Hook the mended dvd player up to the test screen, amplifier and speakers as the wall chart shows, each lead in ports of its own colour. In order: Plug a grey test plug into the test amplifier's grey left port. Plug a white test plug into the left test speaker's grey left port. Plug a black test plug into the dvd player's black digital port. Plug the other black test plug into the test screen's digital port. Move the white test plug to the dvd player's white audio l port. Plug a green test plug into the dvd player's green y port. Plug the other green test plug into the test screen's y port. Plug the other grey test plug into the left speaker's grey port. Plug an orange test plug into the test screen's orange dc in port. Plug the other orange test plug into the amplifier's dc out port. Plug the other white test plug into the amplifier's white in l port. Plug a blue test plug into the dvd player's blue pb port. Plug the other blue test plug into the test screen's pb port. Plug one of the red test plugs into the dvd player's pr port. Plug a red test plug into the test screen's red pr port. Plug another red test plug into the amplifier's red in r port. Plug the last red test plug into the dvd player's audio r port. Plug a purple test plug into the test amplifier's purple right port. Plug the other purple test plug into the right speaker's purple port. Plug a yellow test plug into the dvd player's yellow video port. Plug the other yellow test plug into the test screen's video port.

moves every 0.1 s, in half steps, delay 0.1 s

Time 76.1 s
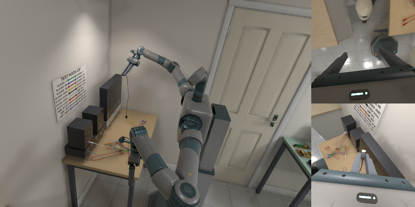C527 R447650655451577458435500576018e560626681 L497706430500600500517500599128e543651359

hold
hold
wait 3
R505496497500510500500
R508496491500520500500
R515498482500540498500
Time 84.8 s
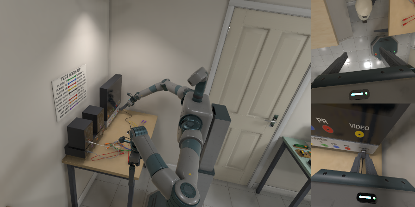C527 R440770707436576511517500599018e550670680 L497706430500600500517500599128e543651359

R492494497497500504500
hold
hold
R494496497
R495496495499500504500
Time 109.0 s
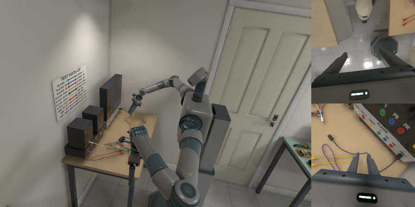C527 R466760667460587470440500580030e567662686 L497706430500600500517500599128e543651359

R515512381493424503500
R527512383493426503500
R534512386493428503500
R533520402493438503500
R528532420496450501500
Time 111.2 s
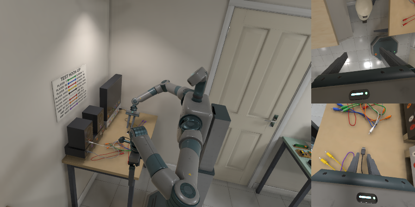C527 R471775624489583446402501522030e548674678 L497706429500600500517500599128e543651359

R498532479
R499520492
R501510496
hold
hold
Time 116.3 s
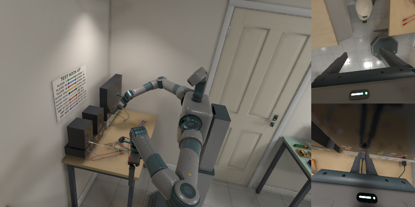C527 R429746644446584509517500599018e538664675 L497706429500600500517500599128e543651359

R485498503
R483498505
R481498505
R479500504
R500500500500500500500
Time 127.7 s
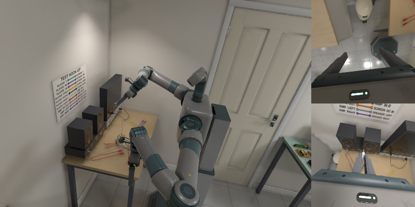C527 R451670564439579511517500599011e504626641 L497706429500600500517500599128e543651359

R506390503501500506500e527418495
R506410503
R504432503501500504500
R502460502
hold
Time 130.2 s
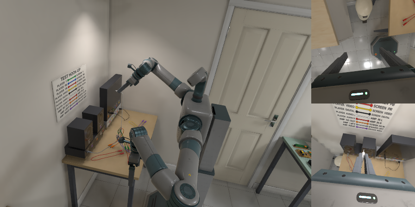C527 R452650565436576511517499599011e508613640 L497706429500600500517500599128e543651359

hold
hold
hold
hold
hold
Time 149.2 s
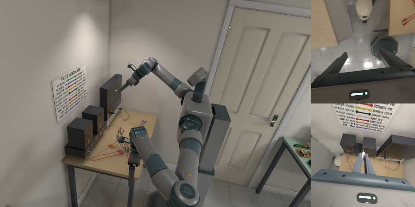C527 R452650565436576511517499599010e508613640 L497706429500600500517500599128e543651359

R504408503503500517500e533432496
R504372503504500525500e546412492
R506366501503500527500e544420490
R506378501504500525500
R504398503504500521500
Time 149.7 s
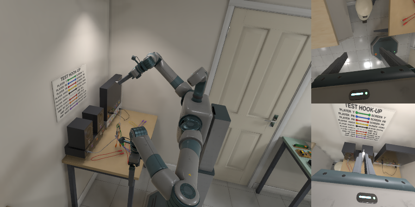C527 R452628565426566513517500599010e516599639 L497706429500600500517500599128e543651359

R501434504
hold
hold
hold
hold
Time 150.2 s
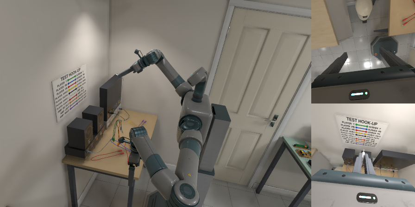C527 R451620565422561514517499599010e518596638 L497706429500600500517500599128e543651359

hold
R504498501
hold
R504498501
hold
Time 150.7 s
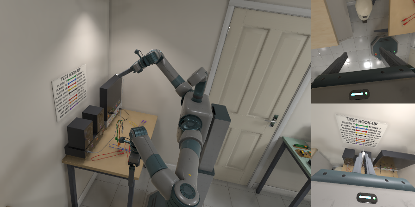C527 R451620565422561514517499599010e518596638 L497706429500600500517500599128e543651359

R506498501
hold
hold
R504498503
hold
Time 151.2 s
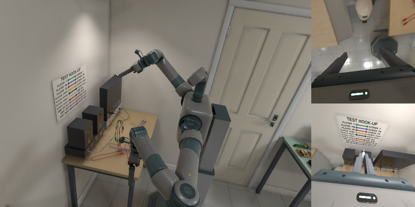C527 R452620565422561514517499599010e518595637 L497706429500600500517500599128e543651359

hold
hold
hold
hold
hold
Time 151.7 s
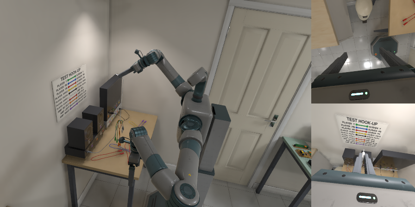C527 R452620565422561514517499599010e518596638 L497706429500600500517500599128e543651359

hold
hold
hold
hold
hold
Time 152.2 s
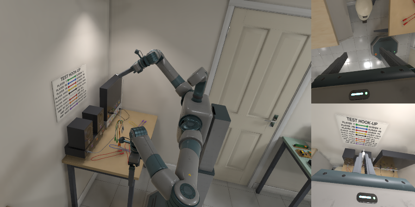C527 R452620565422561514517499599010e518596638 L497706429500600500517500599128e543651359

hold
hold
hold
hold
hold
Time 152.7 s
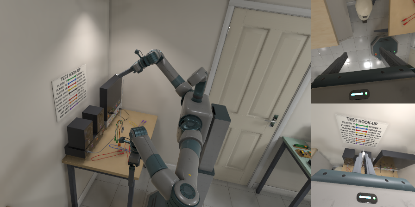C527 R452620565422561514517499599010e518596638 L497706429500600500517500599128e543651359

hold
hold
hold
hold
hold
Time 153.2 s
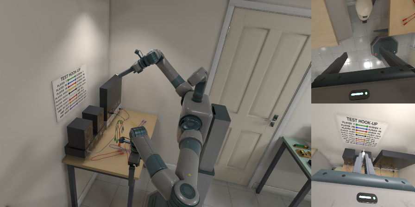C527 R452620565422561514517499599010e518596638 L497706429500600500517500599128e543651359

hold
hold
hold
hold
hold
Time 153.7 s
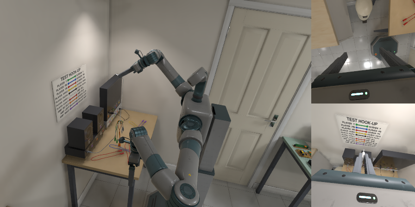C527 R452620565422561514517499599010e518596638 L497706429500600500517500599128e543651359

hold
hold
hold
hold
hold
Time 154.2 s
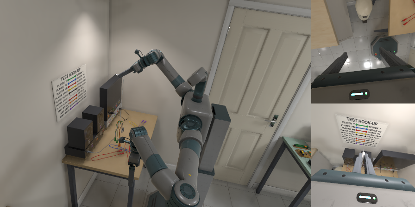C527 R452620565422561514517499599010e518596638 L497706429500600500517500599128e543651359

hold
hold
hold
hold
hold
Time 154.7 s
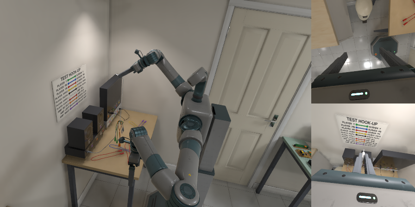C527 R452620565422561514517499599010e518596638 L497706429500600500517500599128e543651359

hold
hold
hold
hold
hold
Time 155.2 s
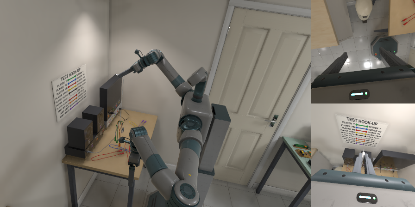C527 R452620565422561514517499599010e518596638 L497706429500600500517500599128e543651359

hold
hold
hold
hold
hold
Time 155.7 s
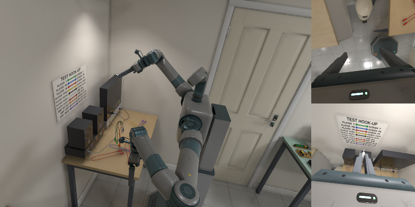C527 R452620565422561514517499599010e518596638 L497706429500600500517500599128e543651359

hold
hold
hold
hold
hold
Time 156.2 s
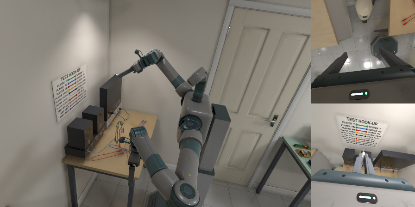C527 R452620565422561514517499599010e518596638 L497706429500600500517500599128e543651359

hold
hold
hold
hold
hold
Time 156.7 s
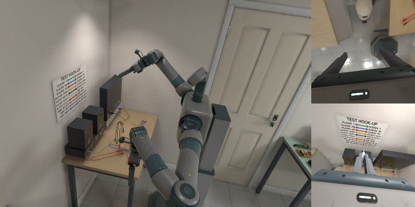C527 R452620565422561514517499599010e518596638 L497706429500600500517500599128e543651359

hold
hold
hold
hold
hold
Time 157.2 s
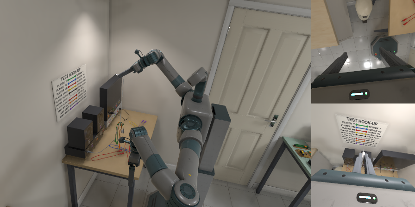C527 R452620565422561514517499599010e518596638 L497706429500600500517500599128e543651359

hold
hold
hold
hold
hold
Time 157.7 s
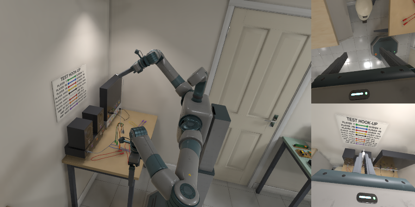C527 R452620565422561514517499599010e518595638 L497706429500600500517500599128e543651359

hold
hold
hold
hold
hold
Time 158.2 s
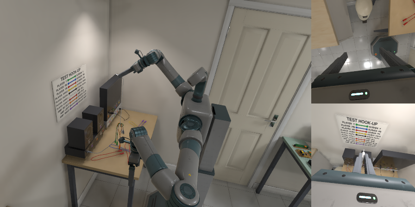C527 R452620565422561514517499599010e518596638 L497706429500600500517500599128e543651359

hold
hold
hold
hold
hold
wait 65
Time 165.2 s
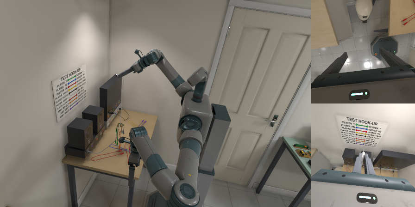C527 R452620565422561514517499599010e518596638 L497706429500600500517500599128e543651359

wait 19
R509498520
R515500541
R524500571
R530500595
R534500609e566534589
R537500616
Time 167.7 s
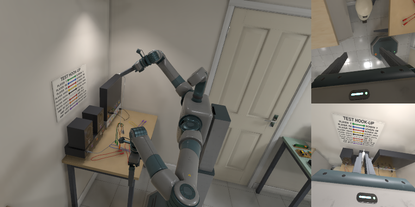C527 R455620576422561513516499599010e525600650 L497706429500600500517500599128e543651359

R536500618
R537500616
R536500618
R536500618e588550574
R538502618
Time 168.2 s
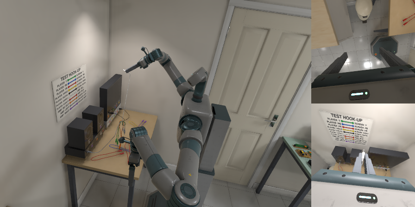C527 R461620600422561513516499599010e542610668 L497706429500600500517500599128e543651359

R538500618
R535500612
R532500605
R528500586
R521500565
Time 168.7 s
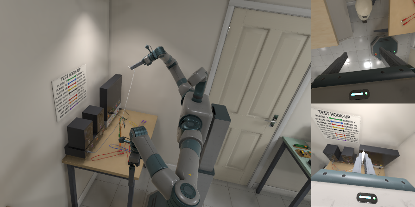C527 R468621624422561513516500599010e560621680 L497706429500600500517500599128e543651359

R514498537
hold
hold
hold
hold
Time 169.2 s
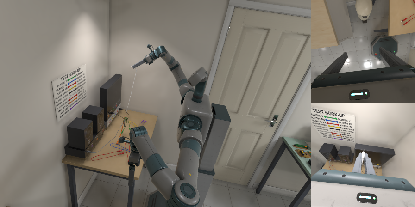C527 R469621630422561514517499599010e563623681 L497706429500600500517500599128e543651359

hold
hold
R504498501
hold
hold
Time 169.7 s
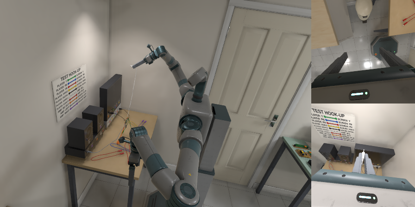C527 R469621630422561514517499599010e563623681 L497706429500600500517500599128e543651359

R506460511501500504500e506488499
R508420524501500508500e509476495
R511388532502500511500e509468493
R510386534502500511500
R508418524503500509500
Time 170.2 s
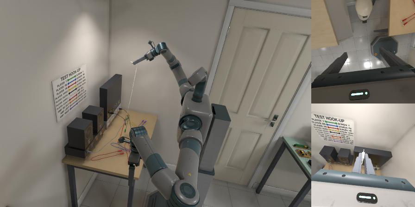C527 R470609634420558514516500599010e564619680 L497706429500600500517500599128e543651359

R504456513
hold
R504494503
hold
hold
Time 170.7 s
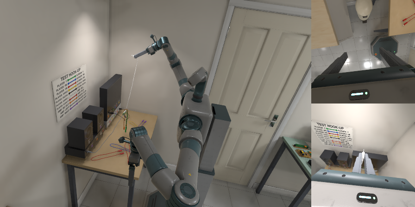C527 R470601637418555514517499599010e564617680 L497706429500600500517500599128e543651359

hold
hold
hold
hold
hold
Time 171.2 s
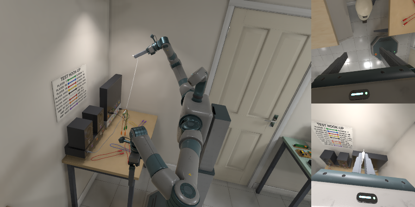C527 R470601637418555514517499599010e564618680 L497706429500600500517500599128e543651359

hold
hold
hold
hold
hold
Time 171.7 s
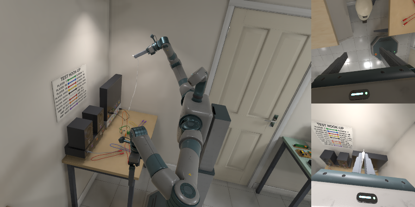C527 R471601637418555514517499599010e564617680 L497706429500600500517500599128e543651359

hold
hold
hold
hold
hold
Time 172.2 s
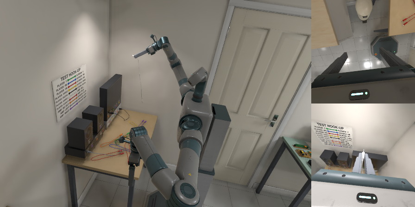C527 R471601637418555514517499599010e564617680 L497706429500600500517500599128e543651359

hold
hold
hold
hold
hold
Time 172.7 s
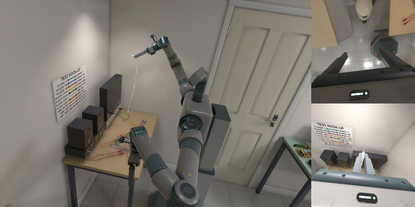C527 R470601637418555514516499599010e564617680 L497706429500600500517500599128e543651359

hold
hold
hold
hold
hold
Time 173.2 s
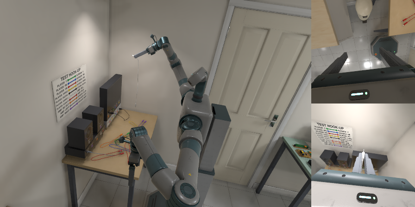C527 R470601637418555514517499599010e564617680 L497706429500600500517500599128e543651359

hold
hold
hold
hold
hold
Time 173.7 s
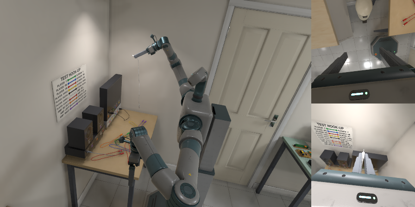C527 R470601637418555514517499599010e564617680 L497706429500600500517500599128e543651359

hold
hold
hold
hold
hold
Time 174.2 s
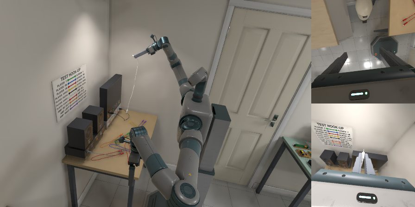C527 R470601637418555514517499599010e564617680 L497706429500600500517500599128e543651359

hold
hold
hold
hold
hold
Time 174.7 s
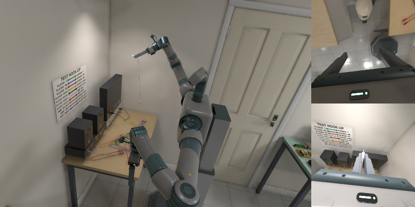C527 R471601637418555514517499599010e564617680 L497706429500600500517500599128e543651359

hold
hold
hold
hold
hold
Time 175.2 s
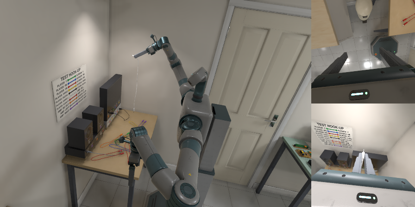C527 R470601637418555514517499599010e564617680 L497706429500600500517500599128e543651359

hold
hold
hold
hold
hold
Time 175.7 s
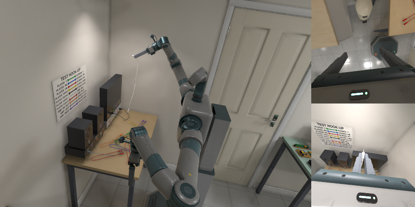C527 R470601637418555514517499599010e564617680 L497706429500600500517500599128e543651359

hold
hold
hold
hold
hold
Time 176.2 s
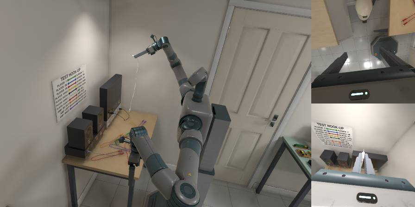C527 R470601637418555514517499599010e564617680 L497706429500600500517500599128e543651359

hold
hold
hold
hold
hold
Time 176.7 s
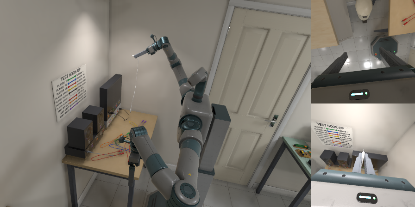C527 R470601637418555514517499599010e564617680 L497706429500600500517500599128e543651359

hold
hold
hold
hold
hold
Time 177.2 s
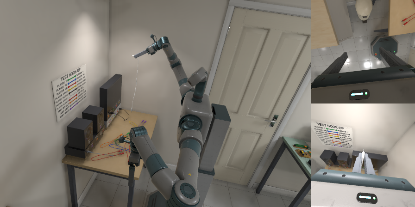C527 R470601637418555514517499599010e564617680 L497706429500600500517500599128e543651359

hold
hold
hold
hold
hold
